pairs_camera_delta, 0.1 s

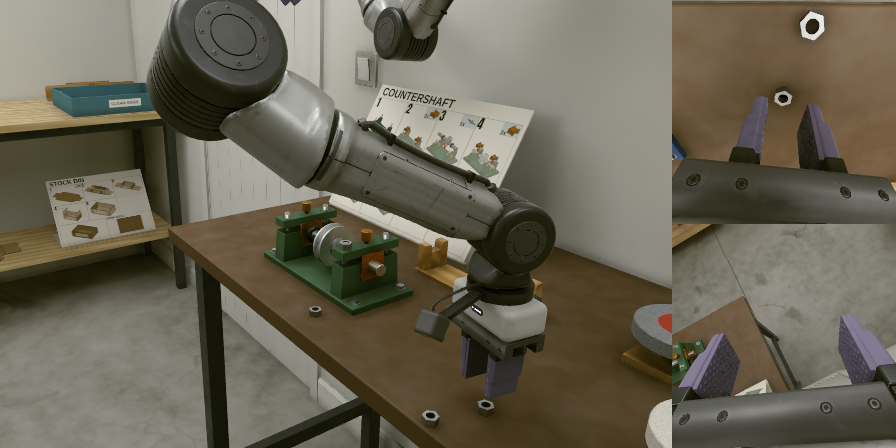R -108 -517 1356, -75 67 1, -27 -33 91, 94. L 172 168 673, -2 94 34, -43 -32 85, 31. Base. Camera 437, 2 -94 -34

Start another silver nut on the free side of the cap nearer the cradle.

R: position x=+0 y=+0 z=+0 | L: position x=+1 y=+10 z=+4 rotation rx=+0.0 ry=-0.5 rz=-0.2
